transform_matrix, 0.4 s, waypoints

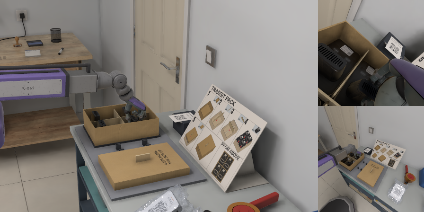R 700 95 82, -15 -1 -99, 98 10 -15, 23, tips 14 28 121, 24 66 123, 6 67 122, -8 29 64, -17 31 56. Base. Camera 219 -1667 945, 30 87 -40, 95 -31 2
matrix: -0.096 0.983 -0.154 0.700 0.995 0.096 -0.007 0.095 0.008 -0.154 -0.988 0.082; gripper: 0.023; thumb: 0.014 0.028 0.121; index: 0.024 0.066 0.123; middle: 0.006 0.067 0.122; ring: -0.008 0.029 0.064; little: -0.017 0.031 0.056
base: 0.000 0.000 0.000

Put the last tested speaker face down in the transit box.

matrix: -0.103 0.983 -0.155 0.699 0.995 0.103 -0.009 0.095 0.008 -0.155 -0.988 0.083; gripper: 0.025; thumb: 0.015 0.027 0.121; index: 0.024 0.067 0.123; middle: 0.006 0.068 0.122; ring: -0.009 0.029 0.064; little: -0.017 0.031 0.055
